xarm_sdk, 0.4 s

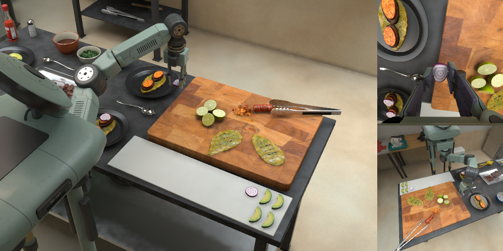R 812 -48 126, -1 -1 -100, 17 -98 1, 32. Base. Camera -512 -810 1228, 67 36 -66, 48 -88 1
arm.set_servo_cartesian([812.1, -48.5, 126.2, 179.7, 0.4, 10.0])
arm.set_gripper_position(225)
base.move(0.0, 0.0, 0.0)

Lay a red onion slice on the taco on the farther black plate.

arm.set_servo_cartesian([870.7, 21.0, 112.6, 180.1, 0.1, 2.8])
arm.set_gripper_position(223)
